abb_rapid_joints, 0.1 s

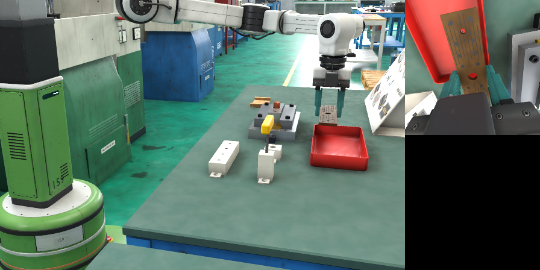R joints -36 81 87 72 -81 -90 53, 901 -24 82, 0 0 -100, -100 -3 0, 46. Torso joints 388. Base. Camera 911 -1238 398, -28 91 -31, 96 29 -1
MoveAbsJ [-36.4,81.3,87.4,71.6,-81.2,-89.8,53.4], vmax, fine, tool0;
g_MoveTo 45.9;
Set_torso [387.6];
Set_base [0.0,0.0,0.0];

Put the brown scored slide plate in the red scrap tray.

MoveAbsJ [-28.7,81.2,86.0,65.2,-80.5,-89.8,52.4], vmax, fine, tool0;
g_MoveTo 35.9;
